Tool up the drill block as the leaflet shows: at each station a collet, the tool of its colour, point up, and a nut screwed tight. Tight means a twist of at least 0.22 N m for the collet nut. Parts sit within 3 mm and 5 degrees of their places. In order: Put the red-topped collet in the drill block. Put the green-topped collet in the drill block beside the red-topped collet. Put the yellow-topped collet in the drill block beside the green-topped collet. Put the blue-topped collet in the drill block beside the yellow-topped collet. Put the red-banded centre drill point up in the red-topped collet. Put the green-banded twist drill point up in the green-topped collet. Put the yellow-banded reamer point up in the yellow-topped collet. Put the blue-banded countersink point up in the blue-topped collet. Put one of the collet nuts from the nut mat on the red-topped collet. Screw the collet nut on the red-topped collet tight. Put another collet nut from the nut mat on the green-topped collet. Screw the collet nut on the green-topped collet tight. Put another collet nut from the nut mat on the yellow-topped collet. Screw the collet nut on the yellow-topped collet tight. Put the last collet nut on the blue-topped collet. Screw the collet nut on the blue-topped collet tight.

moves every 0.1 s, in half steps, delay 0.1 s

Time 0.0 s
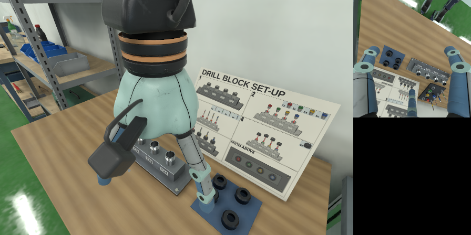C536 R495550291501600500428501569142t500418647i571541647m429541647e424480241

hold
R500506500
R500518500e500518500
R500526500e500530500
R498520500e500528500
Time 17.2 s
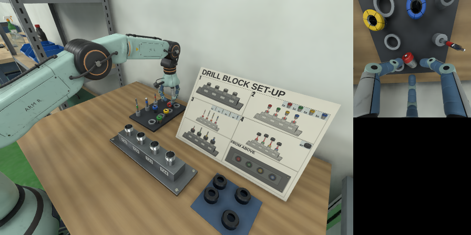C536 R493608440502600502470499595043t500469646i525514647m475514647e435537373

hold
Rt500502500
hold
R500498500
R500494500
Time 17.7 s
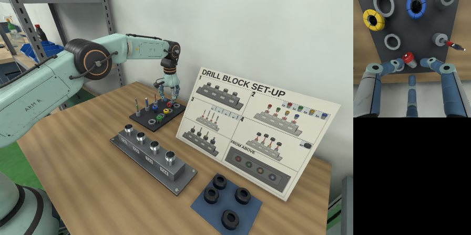C536 R493608440502600502470499595041t500471647i525514647m475514647e435537373

R500490498500502500500
R500486494500508500500
R497486490500516500500
R497488484498526502500
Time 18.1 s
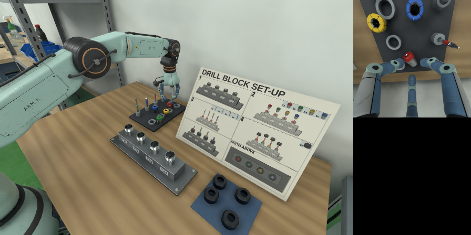C536 R493605438503600502476498597041t500471647i525514647m475514647e435535372

R495494478498534502500
R495498476498538502500
R495498474498538502500
R495500478498534502500
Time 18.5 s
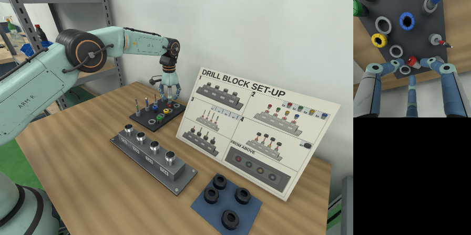C536 R492604433501600501503499600041t500471647i525514647m475514647e434529369

R497502482498528502500
R497502488500518502500
hold
R500498498500502500500
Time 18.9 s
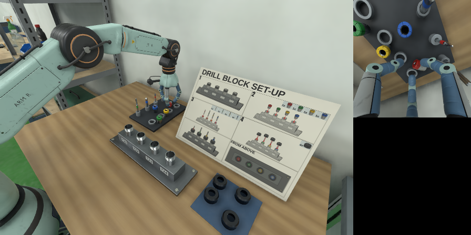C536 R491605431500600501517499599041t500471647i525514647m475514647e434527368

R500500500
hold
hold
R500506500
R500516500
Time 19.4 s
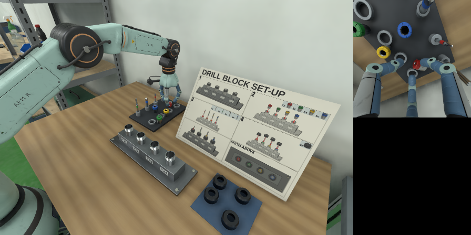C536 R491605431500600500517500598041t500471647i525514647m475514647e434527368

R500522500
R500524500
R500518500
R500512500
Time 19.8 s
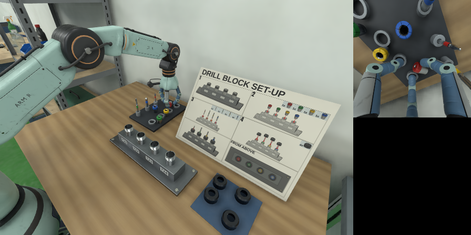C536 R491609431500600500517500598041t500471647i525514647m475514647e434528368

hold
R500502500
Rt500505500i495497500m504497500
hold
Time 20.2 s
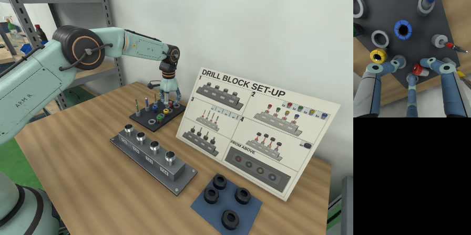C536 R491610431500600500517500598040t500472647i524514647m476514647e434528368

Rt500505500i495497500m504497500
Rt500505500i495497500m505498500
Rt500503500i498499500m502499500
Rt500504498i495497497m505498498
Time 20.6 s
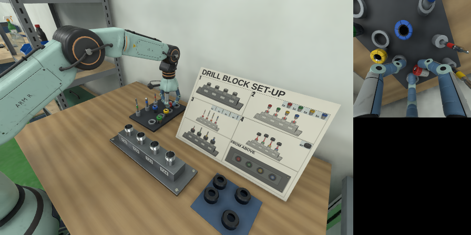C536 R492610431500600500517500599029t500478647i519511647m480511647e434528368

Rt500504498i494497497m505497497
Rt500505498i493496497m507496497
Rm506497498
hold
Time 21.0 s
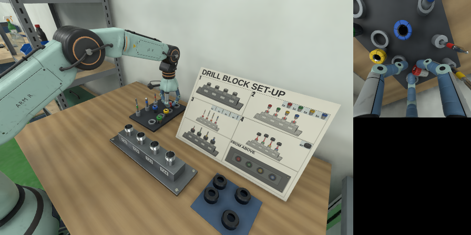C536 R491610431500600500517500599023t500482645i518508646m481509646e434528368

hold
Ri494499498
hold
hold
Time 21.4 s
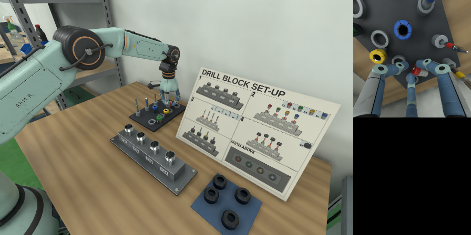C536 R491610431500600500517500598022t500483645i518508646m481509646e434528368

R498500500500514500500
R496500498500528500500
R494500498498532500500m506499498
R494500498498532500500
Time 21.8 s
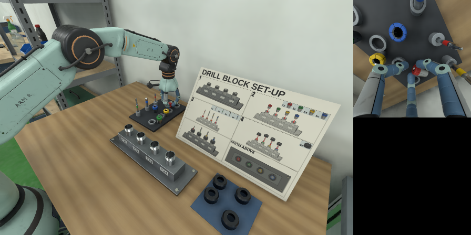C536 R491610431500600500533500594022t500483645i517508646m481509646e434528368

R494500498500532500500
R494500498500532500500
R494500498500532500500
R494500498500530500500
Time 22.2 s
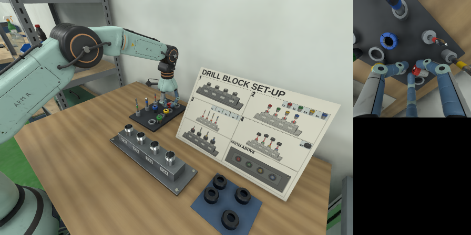C536 R489610430500600500555500584022t500483645i517508646m481509646e433526368

R496500498500518500500
R500500500500506500500
Rt500497501i497501499m503500499
Rt500493501i502504500m499503500
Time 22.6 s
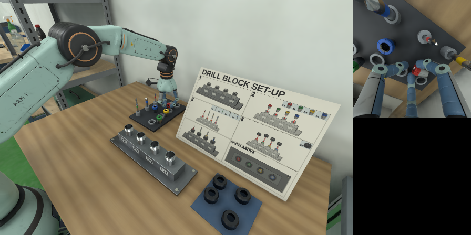C536 R489610430500600500562500579022t500482645i518508646m481509646e433526368

Rt500490502i506506501m496505501
R500500500i506505500m495505500
Ri505504501
Ri502501500m498501500
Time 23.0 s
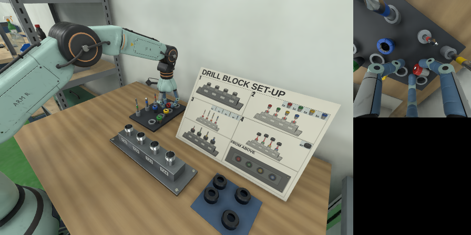C536 R489610430500600500561500579038t500473647i523514646m477514646e433526368

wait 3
R498504502
R498508504
R498508502
R500506500
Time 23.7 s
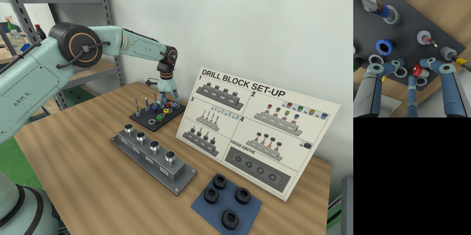C536 R489611431500600500561500579039t500473647i524514646m476514647e433527368

hold
hold
Rt500505500i496498500m504498500
hold
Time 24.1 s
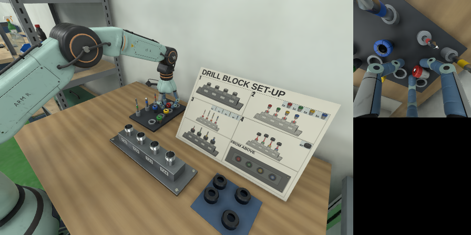C536 R489612431500600500561500579038t500473647i523513646m477514647e433527368

Ri496498500m504497500
Rt500503499i497498499m503498499
Rt500503499i496498499m504498499
Rt500501500i499499500m501500500
Rt500499500
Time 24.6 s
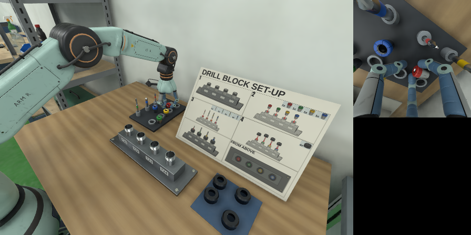C536 R489612431500600500561500579029t500478646i520511647m480511647e433527368

Ri499500500
Rt500499500m501500500
R500500502
R502496504500502500500i498499500
R504490506
R504488506502502500500m502499500
